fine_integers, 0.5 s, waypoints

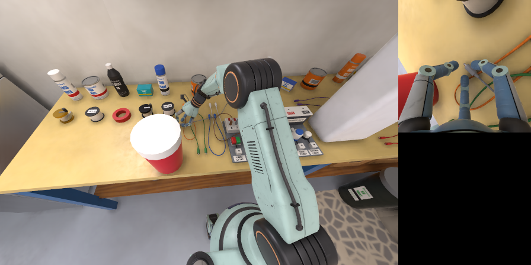R 552 266 32, -8 57 -82, 11 -81 -58, 29, tips 0 -22 146, 20 11 147, -19 11 147. Base. Head -5 55. Camera 41 204 639, 57 -5 -82, -9 -100 0
55169,26614,3160,-25219,-1728,578,2850,0,-2201,14646,1963,1117,14688,-1910,1123,14700,0,0,0,-856,9583

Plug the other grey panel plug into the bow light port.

55108,26801,1314,-25241,-1724,582,2821,0,-2282,14677,1966,1143,14690,-1928,1127,14692,0,-12,0,-865,9581
